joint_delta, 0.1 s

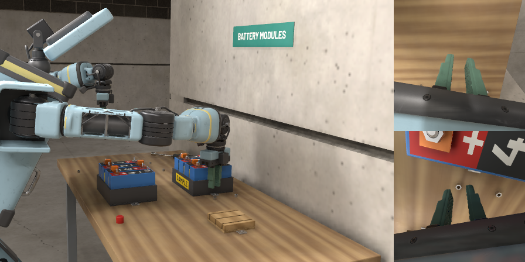R joints 112 22 -90 57 87 -86 -80, 650 -198 55, 0 -1 -100, 90 43 -1, 23. L joints 133 76 -91 119 -80 101 27, 408 381 196, 0 0 -100, 29 96 0, 20. Torso joints 402. Base. Camera -38 -1511 495, 42 89 -17, 91 -42 3

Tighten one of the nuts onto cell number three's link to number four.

R479504491494493527376500 L501500501500501501500500 B500500500
